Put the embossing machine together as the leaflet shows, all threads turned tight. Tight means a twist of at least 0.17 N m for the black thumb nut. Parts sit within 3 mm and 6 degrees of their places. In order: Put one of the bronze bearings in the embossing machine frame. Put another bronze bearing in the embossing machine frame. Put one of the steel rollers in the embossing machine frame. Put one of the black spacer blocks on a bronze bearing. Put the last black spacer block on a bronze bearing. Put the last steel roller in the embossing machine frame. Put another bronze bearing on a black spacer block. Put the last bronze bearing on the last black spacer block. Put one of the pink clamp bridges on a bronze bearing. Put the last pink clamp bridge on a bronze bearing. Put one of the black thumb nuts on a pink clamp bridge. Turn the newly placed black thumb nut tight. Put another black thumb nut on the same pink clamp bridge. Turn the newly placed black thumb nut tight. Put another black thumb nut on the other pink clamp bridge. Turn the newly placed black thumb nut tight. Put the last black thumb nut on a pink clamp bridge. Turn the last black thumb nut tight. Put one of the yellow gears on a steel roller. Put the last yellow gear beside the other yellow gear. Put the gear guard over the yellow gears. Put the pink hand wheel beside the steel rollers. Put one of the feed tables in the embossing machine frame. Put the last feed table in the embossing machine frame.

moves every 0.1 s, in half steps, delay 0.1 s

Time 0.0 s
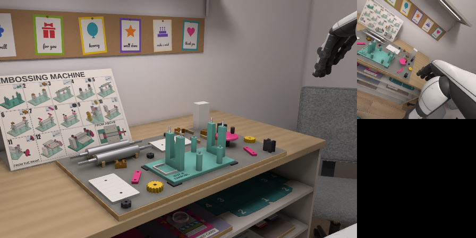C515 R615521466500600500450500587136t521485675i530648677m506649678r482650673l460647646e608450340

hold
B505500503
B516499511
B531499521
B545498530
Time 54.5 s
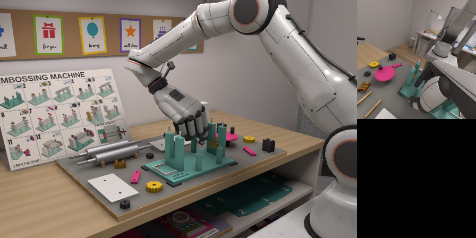C515 R518578500522594527577500436017t521540677i522595678m509561604r486557593l470555584e548483436

R499426487506494494500t500505499i500494499m500500499r500500499l501500499
R500414494510492493500t500499500i499500500m500500501r500500501l501500500
R508426534513492490500t500505499i500495499m500500499r500500499l500500499
R520450578512492489500t500498500i500500501m500500501r500500501l500500501
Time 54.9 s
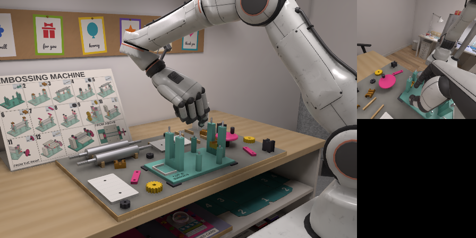C515 R517562499524591534580501440012t521543676i522592678m509561605r486557593l470555584e550479431

R525474604512490489500t500503499i500497499r500500499l501500500
R526488611514490489500t501507498i501493498m500500497r500500497l501501497
R526496611516490490500t500498501i501500500m499501501r500500501l501500500
R526502611516490490500i500502501r500500501l500500501
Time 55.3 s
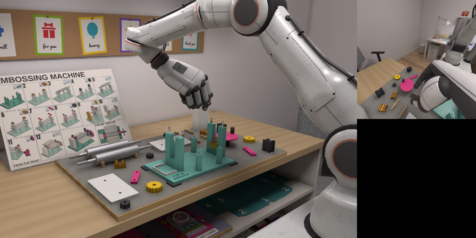C515 R522556522528586543584499446005t522548675i522587676m509561603r486557592l470556583e548484438

R526510611517488492500
R525522607517488492500
R522546590517488492500
R516572568516488493500
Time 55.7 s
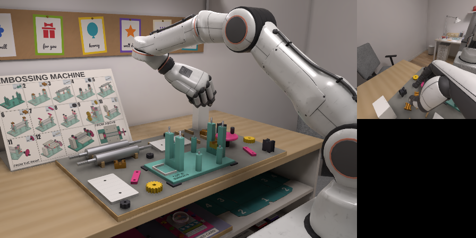C515 R527560546530579554588499453013t521542677i523591678m508562605r486557594l470556584e546494448

R508586528516488493500
R502588493514490495500
R499574482510492499500m499500500
R500552489506494500500
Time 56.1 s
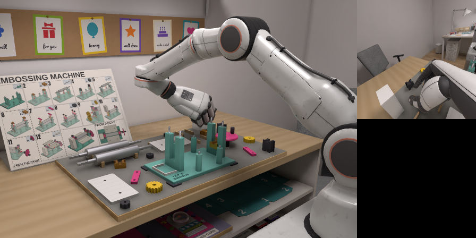C515 R528578552529572563591499459013t521542677i523591678m508562606r486557594l470556584e544499451

R502526496i501500500
R500510497m499500500
R501500499
Ri501500500m499500500
R503500500
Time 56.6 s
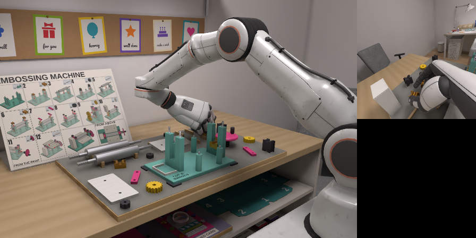C515 R528583551528570565592500461013t521542677i524590678m507562606r486557594l470556584e543499450

R503512500i501501500
R503526497m499500500
R503530497i501501500
R501526499
